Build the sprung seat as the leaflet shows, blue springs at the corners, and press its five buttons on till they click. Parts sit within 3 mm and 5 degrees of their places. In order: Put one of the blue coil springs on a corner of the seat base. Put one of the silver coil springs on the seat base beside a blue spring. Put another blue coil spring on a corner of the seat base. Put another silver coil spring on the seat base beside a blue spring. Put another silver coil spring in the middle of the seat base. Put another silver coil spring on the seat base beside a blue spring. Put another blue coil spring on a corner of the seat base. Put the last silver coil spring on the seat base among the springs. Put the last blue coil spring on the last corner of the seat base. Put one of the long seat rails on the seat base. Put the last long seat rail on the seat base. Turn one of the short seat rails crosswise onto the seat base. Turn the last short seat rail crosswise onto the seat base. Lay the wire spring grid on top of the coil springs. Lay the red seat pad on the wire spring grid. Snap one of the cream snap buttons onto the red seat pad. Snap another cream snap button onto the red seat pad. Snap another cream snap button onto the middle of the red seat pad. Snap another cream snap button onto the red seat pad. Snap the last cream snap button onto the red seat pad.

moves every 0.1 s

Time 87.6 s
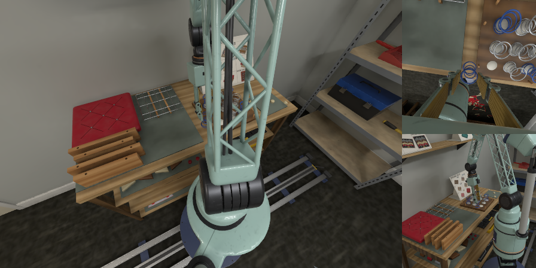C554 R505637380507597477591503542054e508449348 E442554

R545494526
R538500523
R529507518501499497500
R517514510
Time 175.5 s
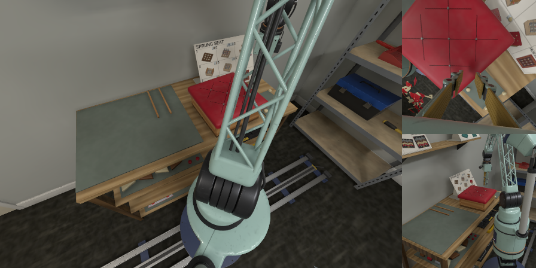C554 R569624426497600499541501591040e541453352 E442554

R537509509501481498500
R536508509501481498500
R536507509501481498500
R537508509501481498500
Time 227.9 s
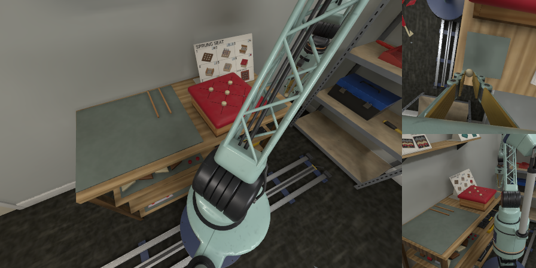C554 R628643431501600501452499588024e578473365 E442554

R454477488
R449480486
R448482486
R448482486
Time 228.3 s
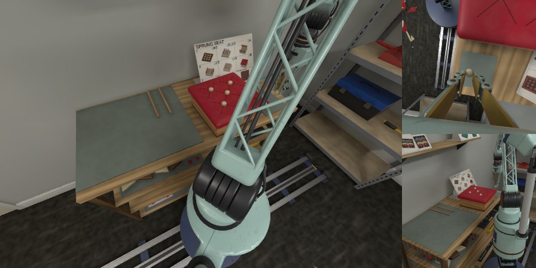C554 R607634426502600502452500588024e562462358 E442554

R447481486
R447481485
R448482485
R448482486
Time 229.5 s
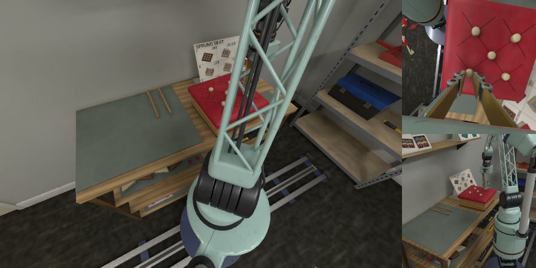C554 R559626413500600500452500588024e535449344 E442554

hold
R500501500
hold
hold
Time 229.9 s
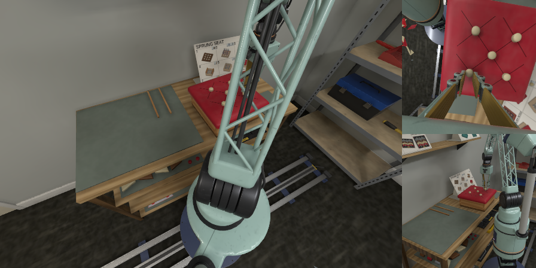C554 R559627413500600500452500588024e536449344 E442554

R499503499
R499506499
R500507500
R500506500
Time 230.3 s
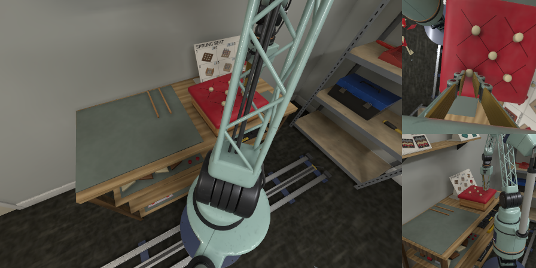C554 R559628413500600500452500588024e536450346 E442554

R500505500
R500505500
R500504500
R500504500
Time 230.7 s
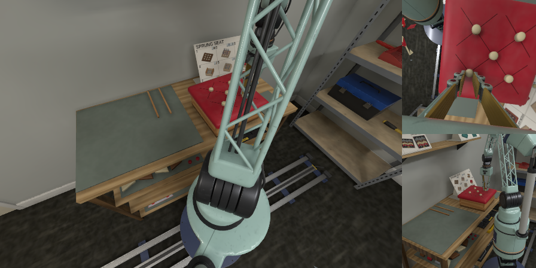C554 R559630413500600500452500588024e536451347 E442554

hold
R500504500
R500503500
R500501500
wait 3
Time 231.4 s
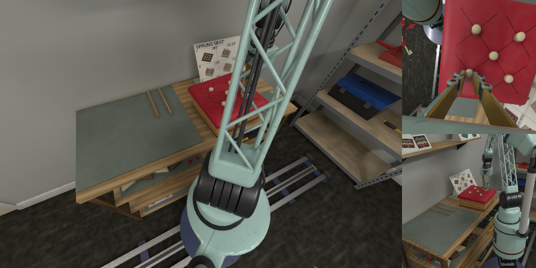C554 R559631413500600500452500588024e537451347 E442554

R500501500500500499515
hold
hold
hold
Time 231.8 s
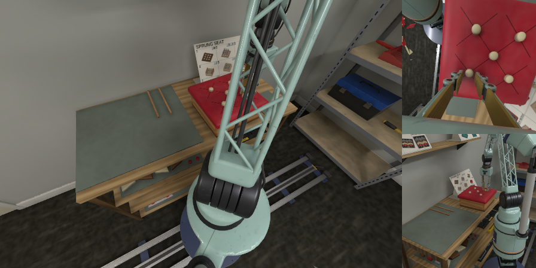C554 R559631413500600500452500588039e536450347 E442554

hold
hold
R500499500
R500497500
R500492501
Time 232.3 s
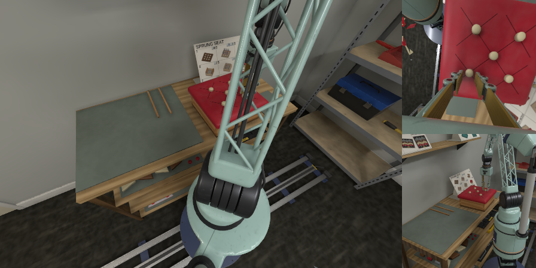C554 R559630413500600500452500588039e536450347 E442554

R500486502500500500540
R498477504500500500540
R496470506500500500540
R494465511500500500540
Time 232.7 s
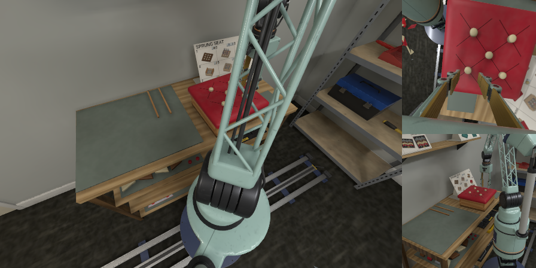C554 R558621414501600501452500588066e533447340 E442554

R493463516499500501540
R491465518499500501529
R492470518
R493478514
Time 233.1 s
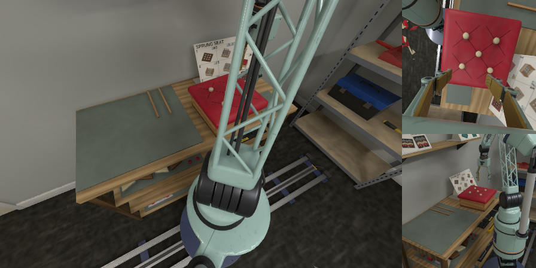C554 R555606421500600500452500588110e529445335 E442554

R495486511
R497493506
R499497503
hold
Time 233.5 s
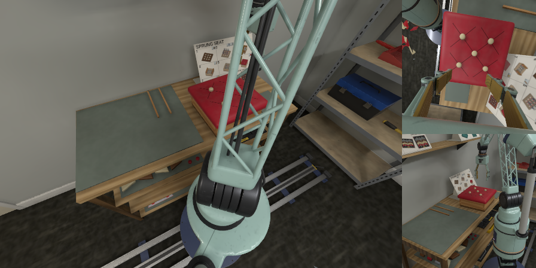C554 R554602424500600500452500588110e529445334 E442554

hold
hold
hold
hold
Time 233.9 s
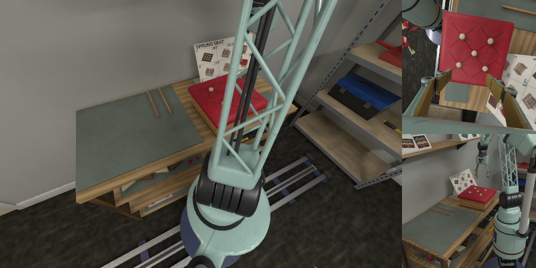C554 R554602424500600500452500588110e529445334 E442554

hold
hold
hold
hold
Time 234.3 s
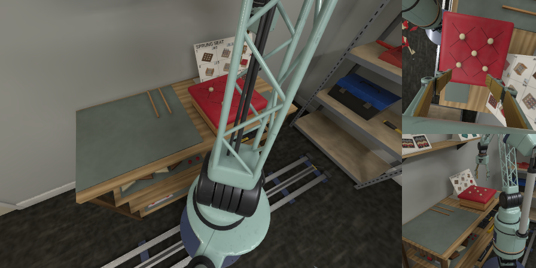C554 R554602424500600500452500588110e529445334 E442554

done
